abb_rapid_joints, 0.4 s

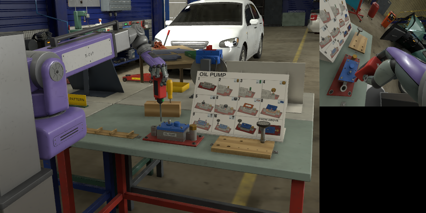R joints 9 96 88 -37 -101 97, 590 -194 262, 3 -1 -100, -35 -94 -1, 35, tips 22 20 122, 22 71 123, 5 69 122, -8 29 64, -17 31 56. Torso joints 659. Base. Camera -799 -708 563, 90 34 -27, 34 -94 -3
MoveAbsJ [8.5,96.4,87.7,-36.8,-101.0,97.1], vmax, fine, tool0;
g_MoveTo 35.1;
Set_thumb [21.6,19.8,122.2];
Set_index [22.4,71.1,122.8];
Set_middle [4.8,68.7,122.4];
Set_ring [-7.7,28.8,64.0];
Set_little [-16.8,30.8,56.1];
Set_torso [659.1];
Set_base [0.0,0.0,0.0];

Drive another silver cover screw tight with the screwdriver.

MoveAbsJ [8.5,96.1,87.8,-36.6,-101.2,97.5], vmax, fine, tool0;
g_MoveTo 20.2;
Set_thumb [24.7,58.8,105.2];
Set_index [21.1,49.9,117.0];
Set_middle [5.8,50.7,114.3];
Set_ring [-8.0,28.3,64.1];
Set_little [-16.3,30.9,57.1];
Set_base [0.0,-0.2,0.0];
